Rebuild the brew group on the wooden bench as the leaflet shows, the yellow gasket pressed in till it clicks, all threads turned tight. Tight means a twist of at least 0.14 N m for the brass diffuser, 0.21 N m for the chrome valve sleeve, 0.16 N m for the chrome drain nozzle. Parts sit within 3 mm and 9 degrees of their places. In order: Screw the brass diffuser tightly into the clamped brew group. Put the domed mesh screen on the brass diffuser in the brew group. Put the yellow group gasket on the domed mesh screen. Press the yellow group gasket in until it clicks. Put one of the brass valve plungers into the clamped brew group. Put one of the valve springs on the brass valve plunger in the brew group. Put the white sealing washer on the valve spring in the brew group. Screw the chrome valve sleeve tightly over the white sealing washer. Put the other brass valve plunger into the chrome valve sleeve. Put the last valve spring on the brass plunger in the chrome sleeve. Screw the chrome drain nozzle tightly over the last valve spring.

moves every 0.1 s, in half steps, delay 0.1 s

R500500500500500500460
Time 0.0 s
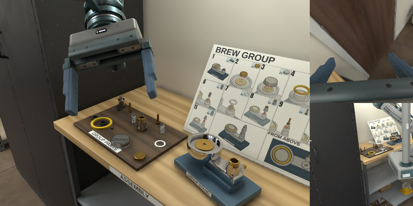C528 R488543329515558420403525500110e397486395

R502516517506494508460
R504544542517486521460
R506566566526478529472
R507578578530474535500
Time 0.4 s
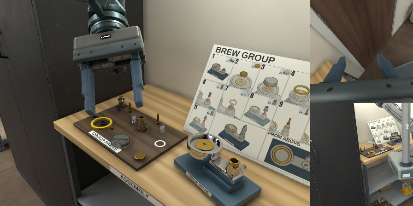C528 R489549335514565426401515495050e397483393

R508584584532470535500e536474464
R507584586535466534500e539480467
R507584588536464530500
R507582588536464528500
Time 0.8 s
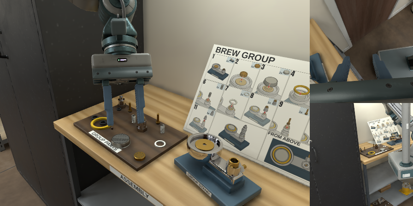C528 R490567353510584446404494473046e405478385

R509582587537462526500
R509582587537460524500
R507580588538460520500e556506481
R507580588539460516500e558512484
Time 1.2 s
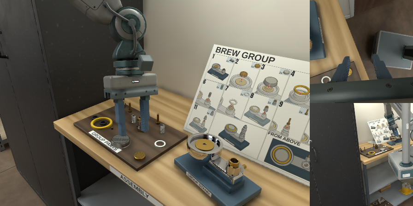C528 R491584372505596471417488445046e416477379

R507576580536462511500e558516484
R506568566531468508500
R503556546521476505500
R503546530514486503500
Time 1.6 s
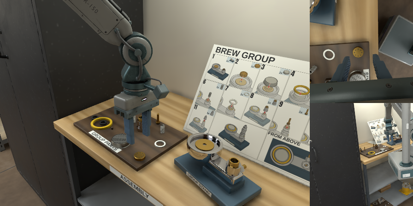C528 R492599388501600495435497424046e427480377

R502532515508492502500
hold
hold
hold
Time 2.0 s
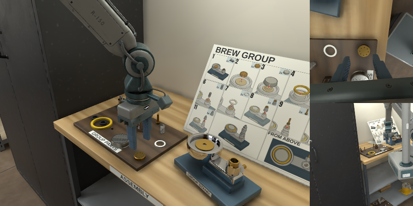C528 R493604391500600500439500421046e433483376

R500504498
R500516494
R497530489
R499534489
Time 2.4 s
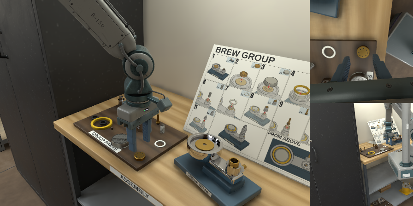C528 R493606390500600500439500421046e433483376

R500532494
R499528496
R499524498
R500514500
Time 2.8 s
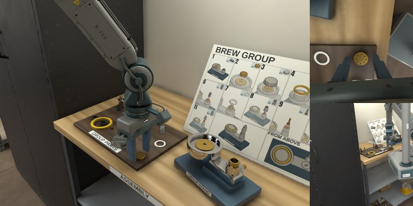C528 R492613389500600500439500421046e437486377

hold
hold
hold
R500500500500500500460
R500500500500500500460
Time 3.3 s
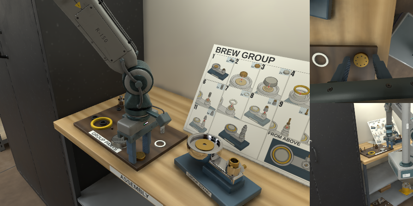C528 R492614389500600500439500421046e438487377

R498500500500500500470
hold
hold
hold
R502476499e485490500
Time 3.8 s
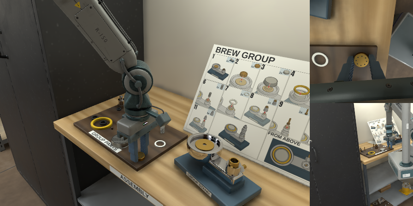C528 R492614389500600500439500421030e438487377

R507450498500498500500
R523432498500490500500
R543428492500480500500
R569432489500470500500
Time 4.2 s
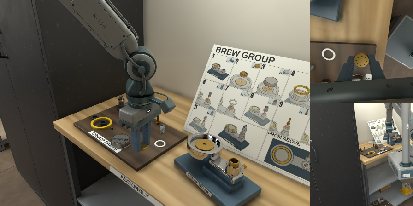C528 R495603389500600500443500418030e435484375

R586440485500460500500
R597450483500456500500e545518476
R599462484500454500500e552530480
R592476486500456500500e554536481
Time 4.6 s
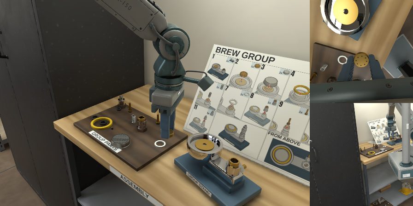C528 R514591385500600500469500405030e441484369

R580490487502462500500
R556508489502474500500
R535520492500484498500e534522482
R515516498e520512486
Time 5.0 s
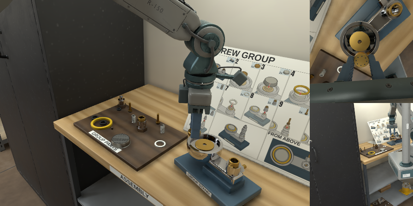C528 R529591383499600500493500400030e452492365

Re508504494
R500500500500500500500
R500500502
R502502500
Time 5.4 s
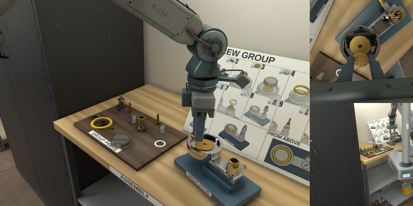C528 R530592383500600500495500400030e454493363

R515506500e515510491
R527508499e527520484
R525510498
R515512500
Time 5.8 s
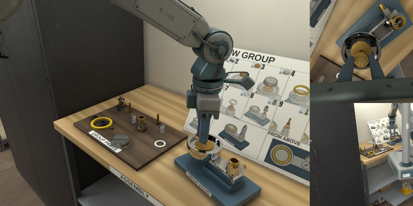C528 R534593383500600500495500400030e457495362

R506514501
R504516499
R500516498
R498512500
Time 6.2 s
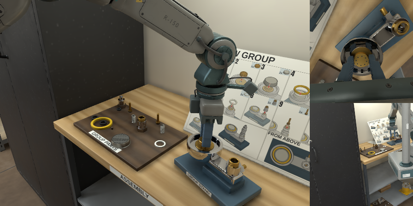C528 R535597382500600500495500400030e459498362

R500508502
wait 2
R498506501
hold
R498504501
R496504501
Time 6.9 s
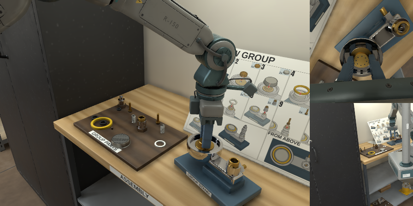C528 R535597382501600500495500400030e459498362

R496506501
hold
hold
R498506501
R500504502
hold
R502504500
R502506500
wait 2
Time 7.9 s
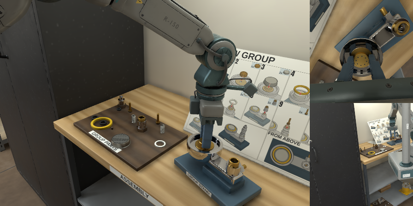C528 R535597382500600500495500400030e459499361

hold
R500504500
hold
R498504500
R498506500
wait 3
R500504502
hold
R499504504
R499506504
hold
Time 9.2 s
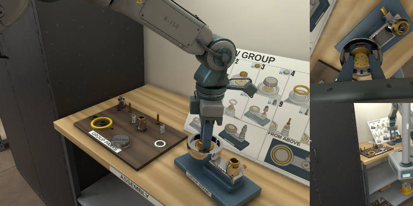C528 R535597382500600500495500400030e459498361

hold
R497506503
R496504501
hold
R494504500
R494506500
hold
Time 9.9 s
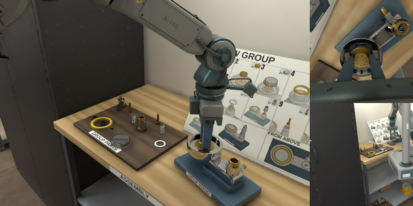C528 R535597382501600500495500400030e459498361

hold
R496506501
R500504502
R502504500
R504504501
R504506501
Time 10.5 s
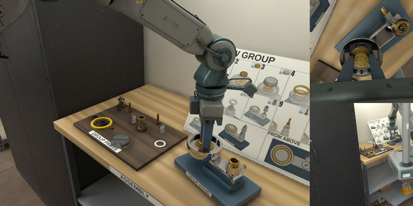C528 R535597382500600500495500400030e459498361

hold
hold
R501504502500548500500
R500502502500598498500
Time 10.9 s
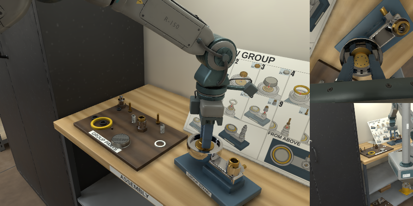C528 R535597382500600500492500400030e460499361

R500502502500618498500e485506533
R500502502500620498500
R500502500498620500500
R500502500500620500500
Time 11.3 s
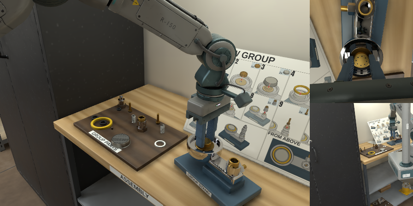C528 R535597382500600500419500441030e457500367

R500502500500620498500e487512534
R500502500499620498500
R502502500498620500500
R502500500499618498500
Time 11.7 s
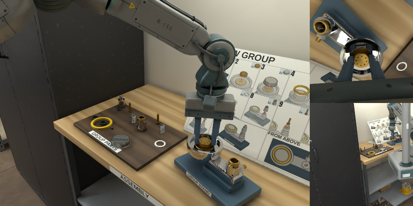C528 R535597382500600500403500524030e455503373

R502500500499618498500e488520532
R502500500500620498500
R502500500499620498500
R502500500499620498500
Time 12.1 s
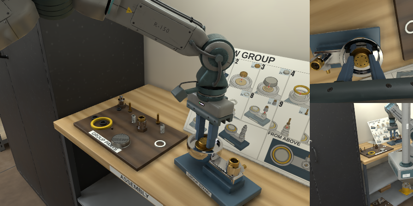C528 R535597382500600500456499590030e453506379

R502500500499620498500e491522529
R502500500499620498500
R502500500499618498500
R502500500498618500500e492526523
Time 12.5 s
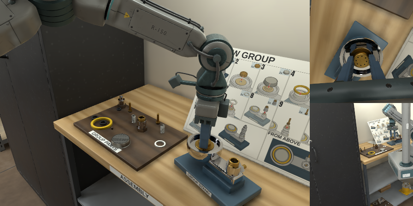C528 R535597382500600500541500591030e452510384

R500500500498620500500
R500500500498620500500
R500500500500620500500e496524517
R500500500500620498500
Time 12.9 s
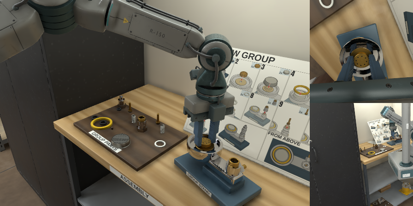C528 R535597382500600500596500527030e450515388

R500500500499618498500
R500500500498610500511e497524514
R500500500500572500500
hold
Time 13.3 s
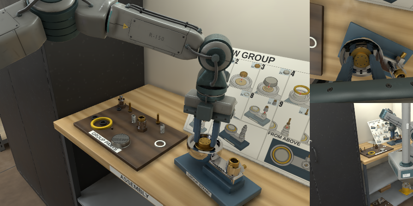C528 R535597383499600500586500449041e450520391

hold
R500500498498492500500
R500500500500452500500
R500500500500408500500e502484492
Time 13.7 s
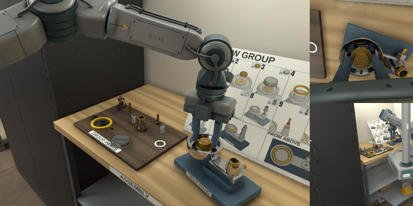C528 R535598383500600500586500449041e450521392

R500498498500386500500
R500500500500380500500
R500500500502380500500e504480484
R500498500500380502500
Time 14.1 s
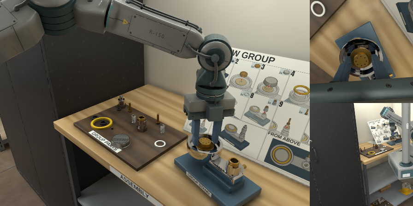C528 R535598383500600500596500529041e450516389

R500498500500382502500
R500498500500382500500
R499500498502382500500e505478481
R500500498500380502500
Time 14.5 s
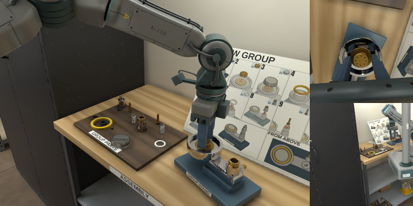C528 R535597383500600500539500592041e451511385

R500500500500380502500
R500498500500382500500e507480479
R498500500500382500500
R500500500500380502500
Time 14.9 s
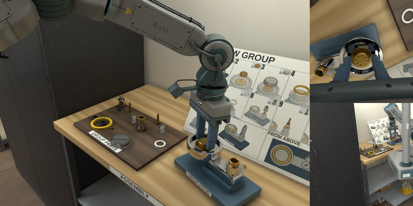C528 R535597382500600500455500589041e453507380

R500500500500380502500e511484474
R500500498502382500500
R498500500502382500500
R500500498500382502500e508488475
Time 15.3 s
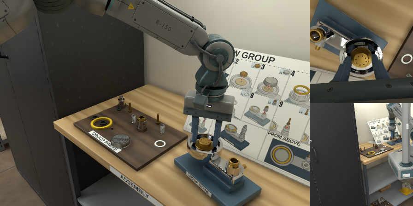C528 R535597383500600500403500523041e455503375

R500500500500382502500
R500500502500380500500
R500498500502380500500e509488471
R500500498502382500500
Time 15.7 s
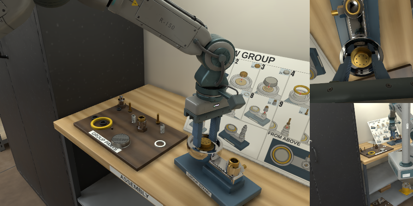C528 R535597383500600500420500439041e457500369

R500502500500382500500
R500500500500390500460
R500498500500430502500
R500500500500474500500
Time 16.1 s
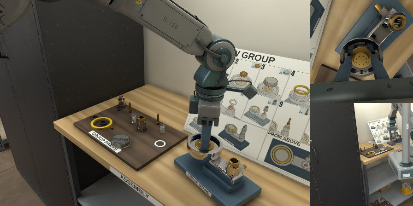C528 R535597382500600500489500401031e459498362

R500500500500496500500
R500500500500508500500
R500500500500548500500e493504519
R500500500500592500500
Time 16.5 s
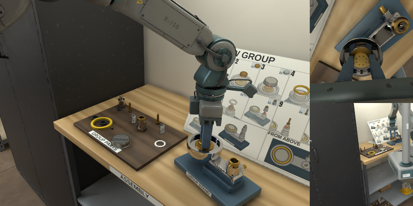C528 R535597382500600500488500401030e460498361

R500500500500616498500
R500500500499620498500
R500500500498618500500e487514536
R500500500500618500500
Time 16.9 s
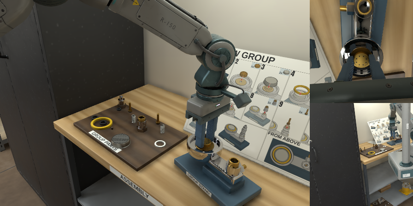C528 R535597383500600500419500442030e457500367

R500500500500620498500
R500498500499620498500
R500498500498618500500e488518532
R500498500498618500500
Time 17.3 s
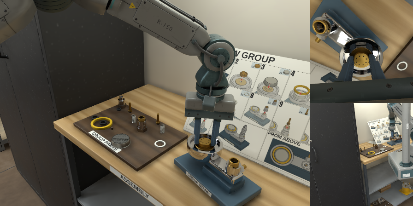C528 R535597383500600500403500525030e455503373

R500498500499620498500
R500498500499620498500e489518528
R500498500499618498500
R500498500499618498500
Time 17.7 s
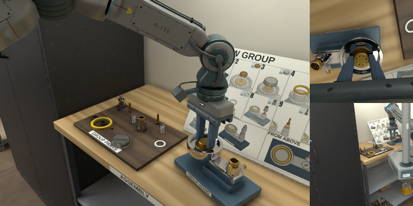C528 R535597382500600500457500590030e453507379

R500498500499618498500e491522529
R500498500498620500500
R500498500498620500500
R500498500498618500500e493524521
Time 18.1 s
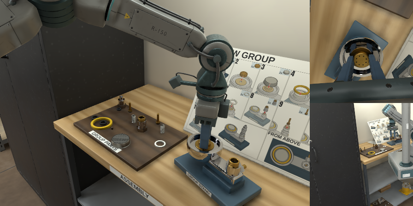C528 R535598382500600500542500591030e452511384

R500498500500618500500
R500498502500620500500
R500498502498620500500e493524519
R500498502499618498500
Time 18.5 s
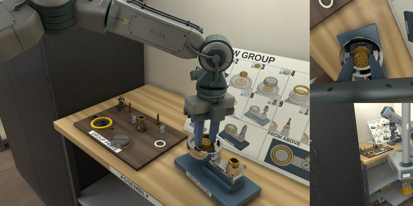C528 R535598382500600500596500527030e450515388

R500498502499618498500
R500498502500612498500e499522514
R501498502500572498500
hold
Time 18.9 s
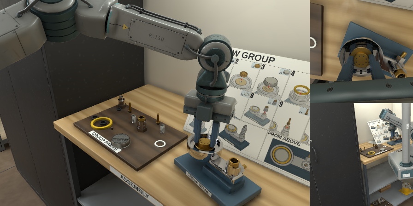C528 R535598382499600500586500448030e449520391

hold
hold
R501498502500500498511
hold
R500498500
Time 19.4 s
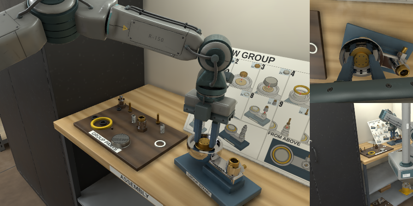C528 R535598383500600500583500444041e449521392

hold
R499500498500474500500
R500500500500430502500
R500500498500400502500e505486489
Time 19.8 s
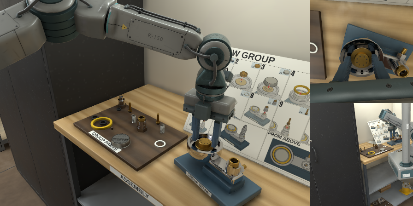C528 R535597383500600500587500450041e449520392

R500500498500390500500
R498502500502388500500
R500500500501388502500e504482484
R500500498500388502500
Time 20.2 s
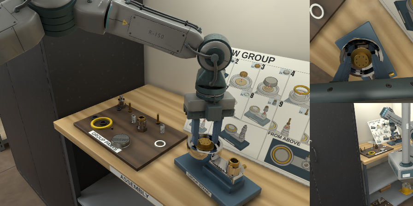C528 R535597383500600500597500524041e450516389

R500500500500388500500
R500498500500388500500
R500498498500388500500e506482483
R500500498500388502500
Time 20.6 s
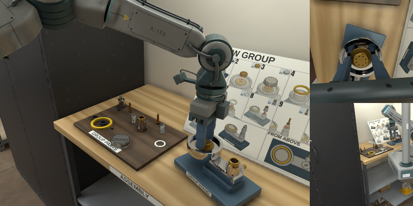C528 R535597383500600500548500588041e451512385

R500502500500388502500
R500500500502388500500e507482479
R500500500502388500500
R498500500500412500460
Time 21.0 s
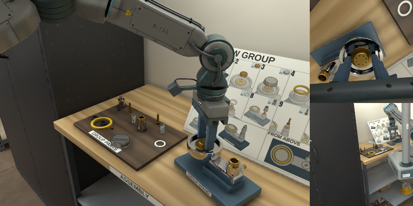C528 R535597382500600500469500595041e453508381

R500498500500456500500
hold
hold
R500500500500524500500
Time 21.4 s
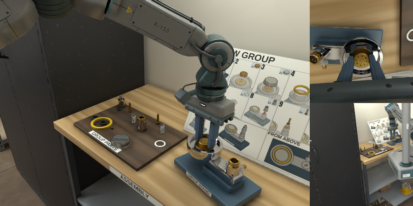C528 R535597382500600500434500575030e453506378

R500500500500564500500
R500500500500594500500e494518523
R500500500500604500500
R500500500498606500500
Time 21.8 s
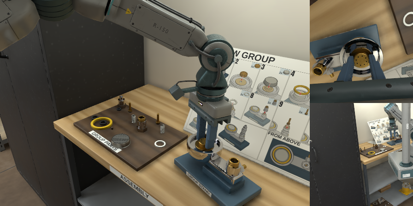C528 R535597382500600500468500595030e453508381

R500500500498606500500
R500500500500606500500e493522521
R500500500499604498500
R500500500499604498500
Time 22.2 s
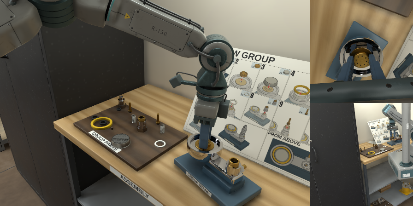C528 R535598382500600500544500590030e451512385

R500500500500606498500
R500498500500606500500e496522516
R500498500500606500500
R500498500500602498500
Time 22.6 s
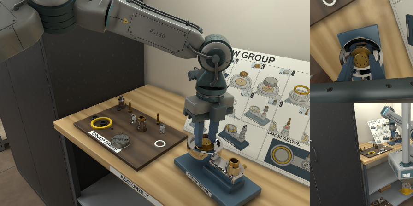C528 R535598382500600500594500534030e450516389

R500498500500594498500e497520514
R500498500500584500500
R500500500498578500500
R500500500500558500500
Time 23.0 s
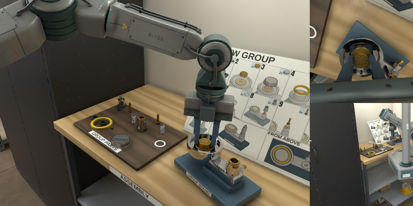C528 R535598383500600500595500468031e449520391

R500500500500528500500
hold
hold
R498500500500502500511
